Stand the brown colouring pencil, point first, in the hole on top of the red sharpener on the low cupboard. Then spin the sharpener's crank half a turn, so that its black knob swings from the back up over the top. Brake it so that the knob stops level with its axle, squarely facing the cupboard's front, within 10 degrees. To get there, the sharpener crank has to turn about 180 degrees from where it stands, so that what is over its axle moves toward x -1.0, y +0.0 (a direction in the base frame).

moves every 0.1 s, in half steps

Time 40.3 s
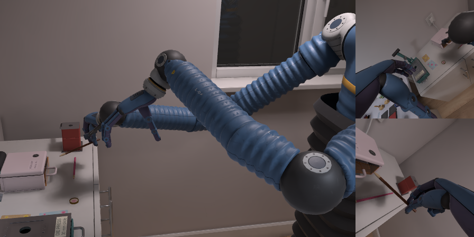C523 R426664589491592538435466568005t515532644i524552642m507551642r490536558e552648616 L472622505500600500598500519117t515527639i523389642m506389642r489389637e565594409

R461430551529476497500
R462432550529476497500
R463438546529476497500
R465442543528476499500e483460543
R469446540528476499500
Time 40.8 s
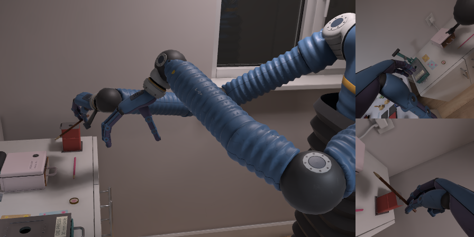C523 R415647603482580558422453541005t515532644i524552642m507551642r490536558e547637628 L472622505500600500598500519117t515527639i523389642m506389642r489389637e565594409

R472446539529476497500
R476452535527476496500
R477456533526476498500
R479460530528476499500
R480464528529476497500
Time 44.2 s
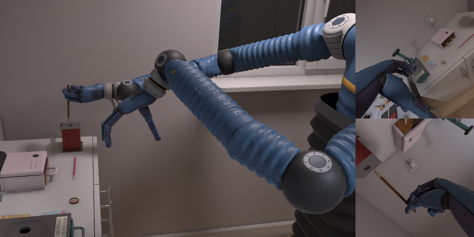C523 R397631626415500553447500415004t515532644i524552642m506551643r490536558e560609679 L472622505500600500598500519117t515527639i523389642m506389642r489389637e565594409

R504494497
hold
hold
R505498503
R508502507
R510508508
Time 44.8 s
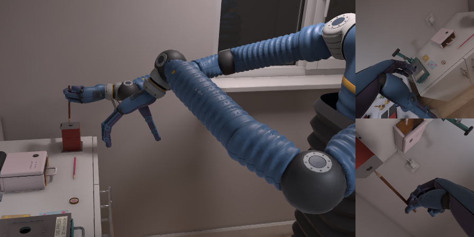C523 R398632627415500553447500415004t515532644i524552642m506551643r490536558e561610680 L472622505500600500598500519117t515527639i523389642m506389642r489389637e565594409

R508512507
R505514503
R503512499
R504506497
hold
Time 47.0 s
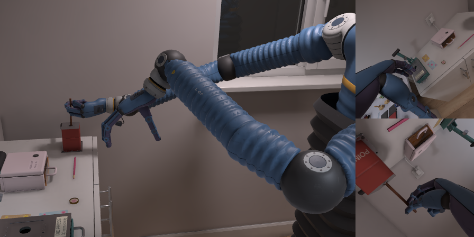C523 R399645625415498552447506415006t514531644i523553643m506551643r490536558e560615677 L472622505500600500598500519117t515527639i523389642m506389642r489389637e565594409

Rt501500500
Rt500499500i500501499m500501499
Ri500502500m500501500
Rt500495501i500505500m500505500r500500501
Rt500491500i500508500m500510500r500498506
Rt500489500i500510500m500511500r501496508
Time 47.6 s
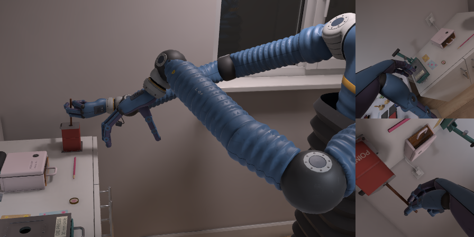C523 R399645625415498552448506415018t514525645i523559642m506558643r491535560e561615677 L472622505500600500598500519117t515527639i523389642m506389642r489389637e565594409

Ri500506500r501497508
Ri500503500r500498506
Rm500501499
R503486499t501499500r500500502
R503474499
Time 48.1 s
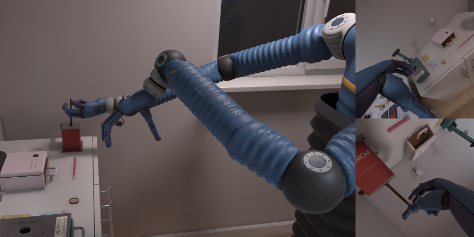C523 R399644625415498552448506415033t514518645i523565642m506565642r491531569e561615677 L472622505500600500598500519117t515527639i523389642m506389642r489389637e565594409

R503454499r500500501
R503434499500502500500r500500501
R500430504495502497500
R495448509485504494500
R491466520476506489500
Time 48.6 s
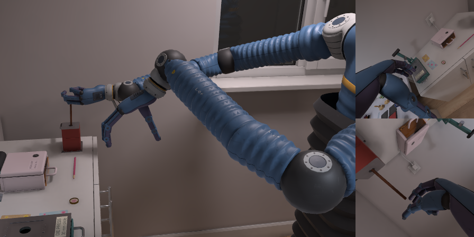C523 R398632626416502554446503416033t515517645i523565642m506566642r491531570e560608680 L472622505500600500598500519117t515527639i523389642m506389642r489389637e565594409

R488480526468508487500
R488486530466508486500
R486490529465508485500e488478498
R486486529465510485500
R487488527465510485500
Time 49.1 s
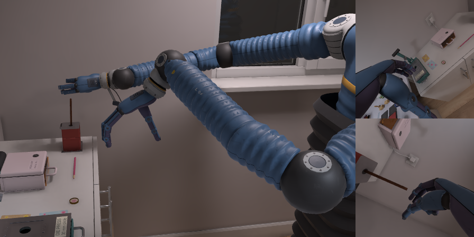C523 R395630634421527555440487421033t515517645i523565642m506566642r491531571e558601681 L472622505500600500598500519117t515527639i523389642m506389642r489389637e565594409

R488488530466508486500
R487488532465508485500
R487490532465510485500
R488494530465510485500
R489504524466508486500
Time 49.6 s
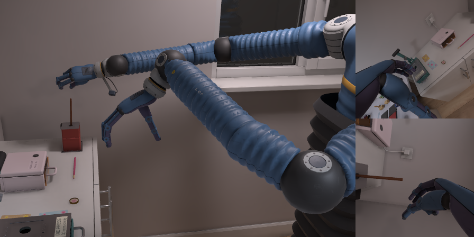C523 R391631642433557547430471435033t515517645i523565642m506566642r491531571e556596682 L472622505500600500598500519117t515527639i523389642m506389642r489389637e565594409

R493518512466508486500
R495530504464508487500
R497538501464510487500
R498542499465510485500e483506477
R499542497466508486500e480500478
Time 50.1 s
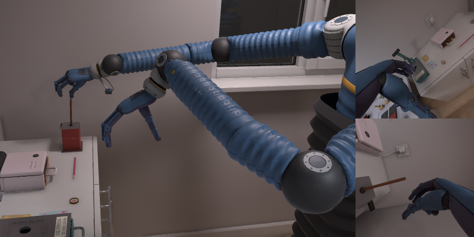C523 R390642643445578530421462453033t515517645i523565642m506566642r491531571e554596679 L472622505500600500598500519117t515527639i523389642m506389642r489389637e565594409

R498540499466508486500
R500544500465508485500
R498544499465508485500
R498546499466510486500
R496546498468510487500
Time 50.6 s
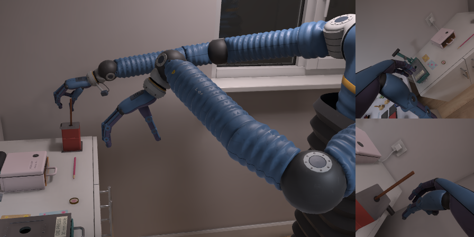C523 R389654643456589509413460470033t515517645i523565642m506566642r491531571e550597674 L472622505500600500598500519117t515527639i523389642m506389642r489389637e565594408

R496548500470508488500
R492552498480504491500
R486556497490502497500
R484550491496502500500
R486540492
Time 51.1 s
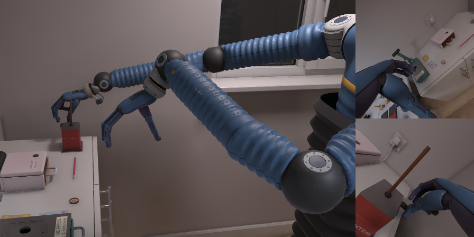C523 R385670642464593492409463482033t515517645i523565642m506566642r491531571e545604664 L472622505500600500598500519117t515527639i523389642m506389642r489389637e565594408

R491528495
R497518496
R502506496
hold
hold
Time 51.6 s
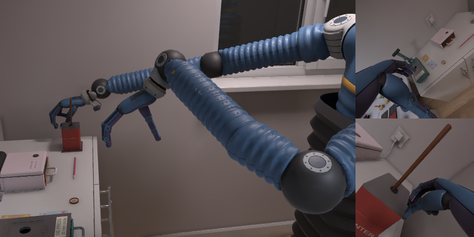C523 R383676641463593493409463482033t515517645i523565642m506566642r491531571e543607658 L472622505500600500598500519117t515527639i523389642m506389642r489389637e565594409

hold
hold
hold
R506490497
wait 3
Rt500503500i500497500m500497500
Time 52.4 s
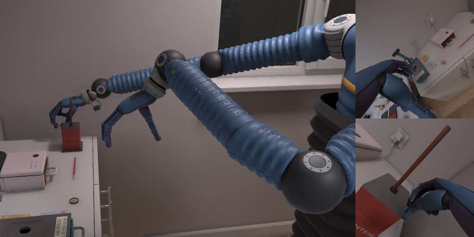C523 R383676641463593493409463482033t515517645i523565642m506565642r491531571e543607659 L472622505500600500598500519117t515527639i523389642m506389642r489389637e565594409

Rt500504500i500495500m500496500
Rt500504500m500496500
Rt500504500i500495500m500496500
Rt500504499i500495500m500496500
Rt500504499i500495500m500496500
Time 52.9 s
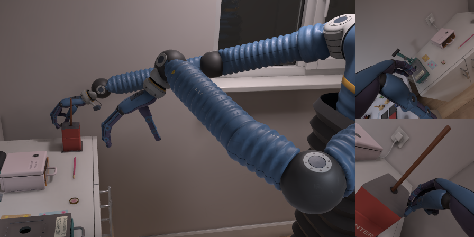C523 R383676641463593493409463482019t515524644i524557642m506558642r491531571e543607659 L472622505500600500598500519117t515527639i523389642m506389642r489389637e565594409

Rt500499500i500495500m500496500
Ri500495500m500496500
Ri500501500m500495500
Rt500505500i500499499m500500499r500500499
Rt500509500i499498499m500500499r500500496
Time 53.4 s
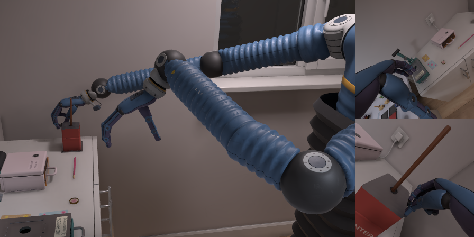C523 R383676641463593493409463482017t515524644i524555642m506555642r491531570e543607658 L472622505500600500598500519117t515527639i523389642m506389642r489389637e565594409

Rt500508500i499497499
R506488497501500503500t500506500m500498499r500500496
R508482498499500506500r500501496
R510474499499500511500i500496499
R514470499497500514500r500501498e509500521
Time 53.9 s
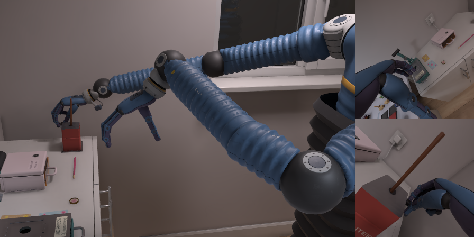C523 R383674641458591492411458483015t515525644i524555643m506556642r491532563e545607661 L472622505500600500598500519117t515527639i523389642m506389642r489389637e565594409

R518470501496500516500r500501498e516502525
R522470501498500517500
R528472499497500519500
R532474499496500520500
R539480499496500520500
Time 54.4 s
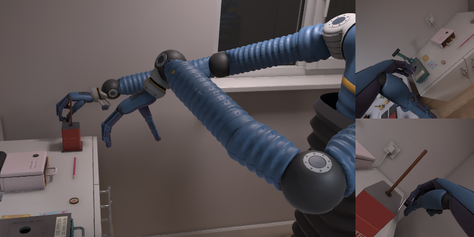C523 R387667642444582489420443484015t515526644i524556643m506557642r491533562e553610671 L472622505500600500598500519117t515527639i523389642m506389642r489389637e565594408

R544486499496500520500t501503501
R545492502495500522500
R545502502495500522500t501502500
R543512501495500522500 L502498496
R540520501496500520500
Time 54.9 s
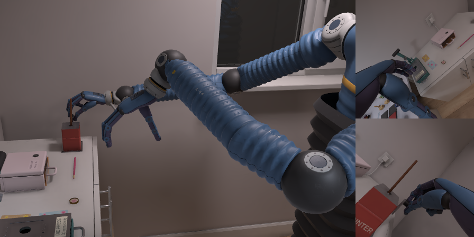C523 R396665644428568486433427487014t516529645i525557643m506557642r491533562e569630674 L472622505500600500598500519117t515527639i523389642m506389642r489389637e565594408

R538528502496500520500
R533536502497500519500
R526538503497500519500
R518534501497500519500
R514534499498500517500i498494497 L503496499
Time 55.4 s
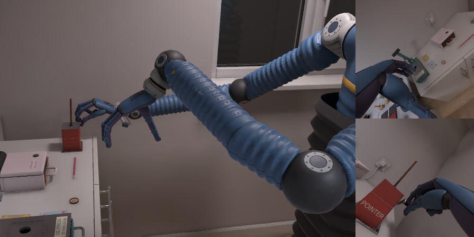C523 R402671645417554484447416490015t516526645i524556643m506557642r491533562e577641672 L472622505500600500598500519117t515527639i523389642m506389642r489389637e565594409

R511532497498500517500
R506528497497500514500i499495498
R504522497498500512500
R504516497498500508500
hold
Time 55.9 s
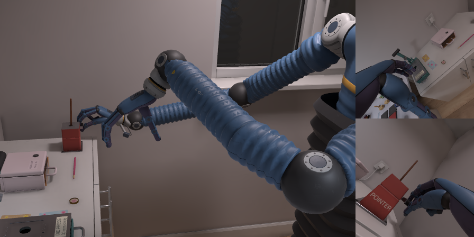C523 R403677645412544482457410492015t515526645i524556642m506556642r491533562e577644668 L472622505500600500598500519117t515527639i523389642m506389642r489389637e565594409

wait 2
Rt500502500i499498499m500499500
Rt501500500i500499500m500499500
Rt500499500i500501500m500501500
hold
Rt500498500i500501499m500501499
Rt500498500m500501499
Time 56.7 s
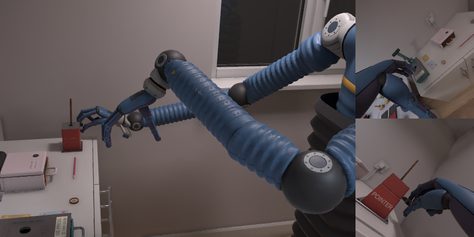C523 R403677645412544482456410492019t515524645i524558642m506559642r491533562e577644668 L472622505500600500598500519117t515527639i523389642m506389642r489389637e565594409

Rt500495500i500505500m500505500
Rt500492500i500511500m500510500r500499504
Rt500492500m500508500r500498506
Rt500496500i500505500m500504500r500499506
Ri499500500r500499504
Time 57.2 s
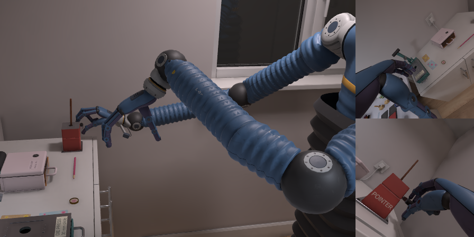C523 R403677645412544482456410492038t515515645i524569642m506568642r491532567e577644668 L472622505500600500598500519117t515527639i523389642m506389642r489389637e565594408

Ri500499500r500500503
R505492498
R513488500
R526484503
R540478506
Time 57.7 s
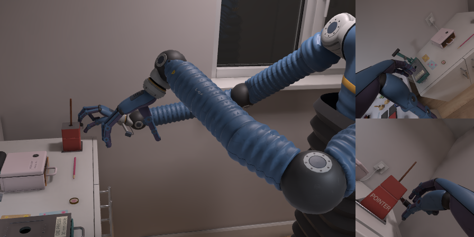C523 R406676645412545482456411492037t515515645i524568642m506568642r491532570e580645670 L472622505500600500598500519117t515527639i523389642m506389642r489389637e565594409

R553468508
R559454509
R563444509
R567438511
R559444509
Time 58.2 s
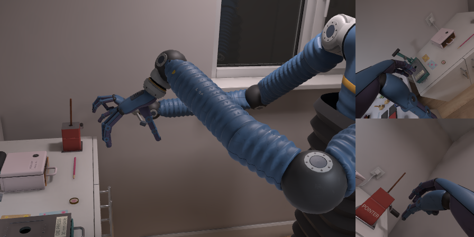C523 R422663649412545483456411492037t515515645i524568642m506568642r491532570e597649679 L472622505500600500598500519117t515527639i523389642m506389642r489389637e565594408

R543458505
R524474502501500503500
R512486500
hold
hold
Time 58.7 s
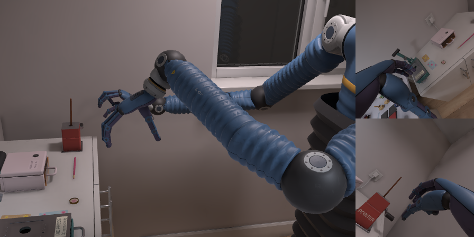C523 R426659649412544483457410491037t515515645i524568642m506568642r491532570e603651681 L472622505500600500598500519117t515527639i523389642m506389642r489389637e565594409

hold
hold
R501496498
R499498497
hold
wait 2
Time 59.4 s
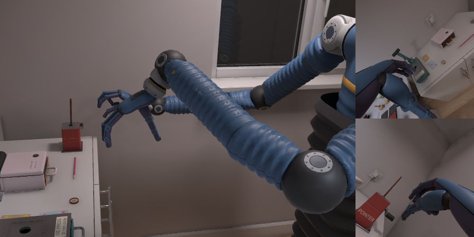C523 R426659649412544483457410491037t515515645i524568642m506568642r491532570e603651681 L472622505500600500598500519117t515527639i523389642m506389642r489389637e565594409

hold
hold
hold
hold
hold
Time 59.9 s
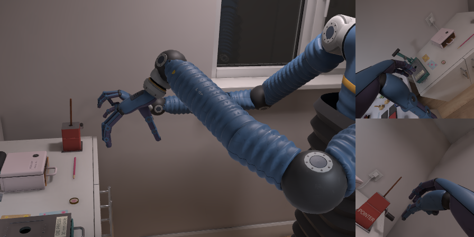C523 R426659649412544483457410491037t515515645i524568642m506568642r491532570e603651681 L472622505500600500598500519117t515527639i523389642m506389642r489389637e565594409

done
